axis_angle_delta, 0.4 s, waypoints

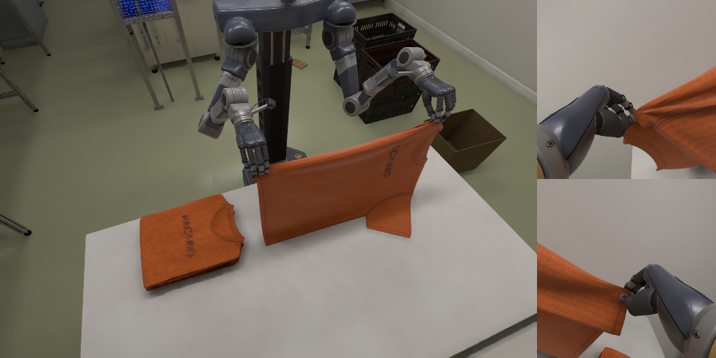R 608 -301 1144, 62 0 -79, 79 0 62, 0, tips 18 47 121, 19 62 126, 4 57 125, -13 51 122, -27 53 109. L 605 310 1144, 62 0 -79, -79 0 -62, 0, tips 21 -46 121, 28 -60 126, 4 -59 127, -12 -51 122, -28 -53 109. Base. Camera 1056 -438 1748, -55 19 -81, 34 94 -1

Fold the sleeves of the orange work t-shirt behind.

right position: -2.2 -0.1 4.3; rotation: 0.06 -1.00 0.01 4.8; thumb: 0.2 2.5 -1.4; index: 0.1 -2.4 -1.0; middle: 0.1 -0.8 -0.4; ring: 0.0 0.0 0.0; little: 0.0 0.0 0.0
left position: -2.2 0.1 4.3; rotation: 0.09 -1.00 0.00 4.4; thumb: -0.1 -2.7 -1.5; index: -0.8 2.2 -0.9; middle: 0.1 1.3 -0.6; ring: 0.0 -0.1 0.0; little: 0.0 -0.1 0.0
base: 0.0 0.0 0.0
